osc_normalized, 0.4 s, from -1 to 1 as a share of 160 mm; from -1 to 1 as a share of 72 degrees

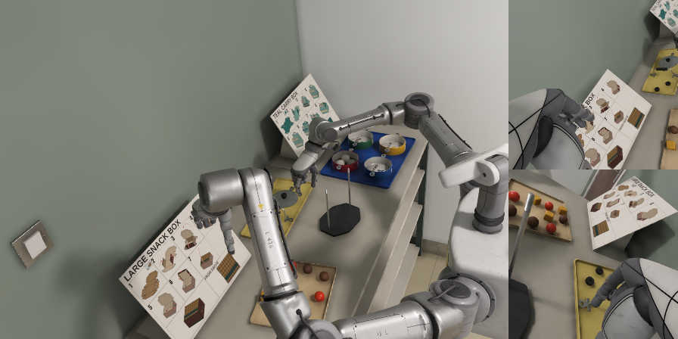R 676 -262 912, -1 0 -100, 44 90 -1, 33, tips 13 16 134, 16 85 135, 7 47 80, -10 43 71. L 603 350 1251, 0 0 -100, -87 50 0, 104, tips 9 10 133, 25 -112 135, 7 -113 135, -11 -113 131. Base. Camera 36 987 1995, 47 -68 -56, -87 -47 -15

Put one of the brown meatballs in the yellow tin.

[-0.125, 0.582, -0.016, 0.000, -0.001, -0.067, 0.35, 0.000, 0.000, 0.000, 0.000, 0.000, 0.000, 0.000, 0.000, 0.000, 0.000, 0.000, 0.000, -0.001, 0.003, 0.000, 0.000, 0.000, 0.000, -1.00, 0.000, 0.000, 0.000, 0.000, 0.000, 0.000, 0.000, 0.000, 0.000, 0.000, 0.000, 0.000, 0.000, 0.000, 0.000]
